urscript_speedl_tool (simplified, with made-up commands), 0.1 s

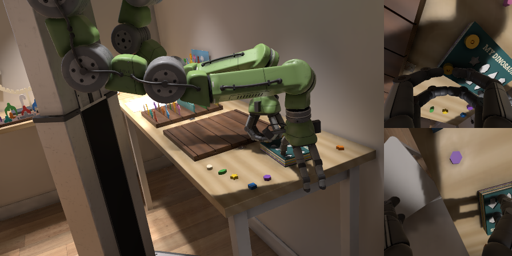R 218 454 816, 1 100 5, -5 -5 100, 126, tips 19 -94 133, 18 95 133, -18 95 133, -18 -94 134. L 162 437 998, -8 99 -12, 79 -1 -62, 13, tips 19 14 131, 18 -15 132, -18 -6 127, -18 6 128. Base. Camera 454, -5 34 94, 99 16 0

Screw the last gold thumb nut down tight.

right: speedl(in_tool([0.000, 0.000, 0.000, 0.00, 0.00, 0.00]), a=5)
right: rq_move(0)
right: set_thumb([0.000, 0.000, 0.000])
right: set_index([0.000, 0.000, 0.000])
right: set_middle([0.000, -0.012, 0.001])
right: set_ring([0.000, 0.000, 0.000])
left: speedl(in_tool([0.004, -0.008, -0.001, -0.02, -0.02, 0.06]), a=5)
left: rq_move(255)
left: set_thumb([0.000, 0.000, 0.000])
left: set_index([0.000, 0.000, 0.000])
left: set_middle([0.000, 0.000, 0.000])
left: set_ring([0.000, 0.000, 0.000])
set_base([0.000, 0.000, 0.00])
